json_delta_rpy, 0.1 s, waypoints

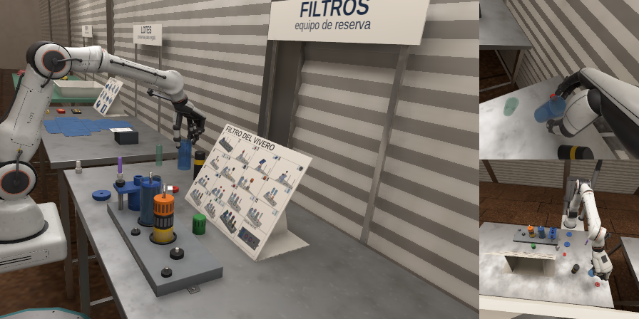R 688 175 122, -1 0 -100, 86 51 0, 70, tips 21 22 176, 34 113 178, 9 113 178, -14 57 93, -30 56 84. Base. Camera 83 -1154 507, 53 79 -29, 84 -53 9

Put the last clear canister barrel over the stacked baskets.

{"arm": {"position": {"x": 0.1, "y": 0.2, "z": -0.3}, "rotation": {"roll": -0.1, "pitch": -0.6, "yaw": 0.0}, "grip": 0.49, "thumb": {"thumb_x": -0.2, "thumb_y": 3.5, "thumb_z": 0.0}, "index": {"index_x": 0.0, "index_y": -1.6, "index_z": 0.0}, "middle": {"middle_x": 0.0, "middle_y": -1.6, "middle_z": 0.0}, "ring": {"ring_x": 0.0, "ring_y": 0.2, "ring_z": 0.1}, "little": {"little_x": 0.7, "little_y": 0.0, "little_z": 0.2}}, "base": {"forward": 0.0, "left": 0.5, "turn_left": 0.0}}
